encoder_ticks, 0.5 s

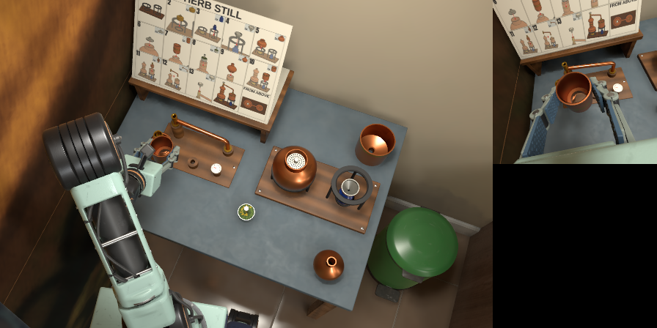R joints -27 36 7 142 -135 49 -6, 470 133 206, 73 -10 -67, -14 -99 0, 58. Torso joints 417. Base. Camera -2 -159 1416, 36 6 -93, 16 -99 0
1738,2458,2133,3666,513,2608,1980,58,417,0,0,2048

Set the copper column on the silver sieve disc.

1858,2375,2047,3697,455,2532,1985,48,417,0,0,2048
